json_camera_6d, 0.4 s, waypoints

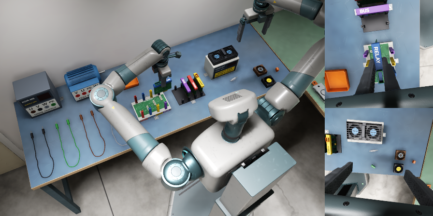R 446 -365 1501, 3 51 86, 94 -30 14, 128. L 0 -131 1565, 3 51 86, 41 78 -48, 17. Base. Camera 1478, -3 -51 -86
{"right": {"position": [0.446, -0.365, 1.501], "rotation": [-0.329, -0.808, 0.488, 0.944, -0.300, 0.140], "gripper": 0.128}, "left": {"position": [0.000, -0.131, 1.565], "rotation": [0.912, -0.367, 0.183, 0.408, 0.778, -0.477], "gripper": 0.017}, "base": [0.000, 0.000, 0.000]}

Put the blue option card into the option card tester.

{"right": {"position": [0.446, -0.365, 1.501], "rotation": [-0.329, -0.808, 0.488, 0.944, -0.300, 0.140], "gripper": 0.128}, "left": {"position": [-0.050, -0.113, 1.552], "rotation": [0.890, 0.380, -0.252, -0.455, 0.774, -0.441], "gripper": 0.000}, "base": [0.000, 0.000, 0.000]}
